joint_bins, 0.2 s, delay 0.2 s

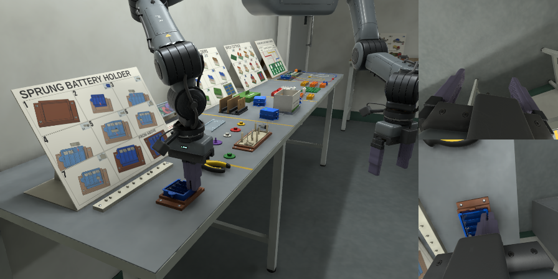R joints 33 67 -59 75 -67 -8 -39, 374 -524 39, -6 7 -100, 79 62 0, 3. L joints 26 -10 -24 61 -43 -87 69, 494 -18 37, 0 0 -100, 0 -100 0, 94. Torso joints 533. Base. Camera 1026 -761 400, -86 37 -34, 40 92 -1

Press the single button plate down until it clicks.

126 129 128 130 132 128 128 3 128 128 128 129 128 128 128 255 128 128 128 128
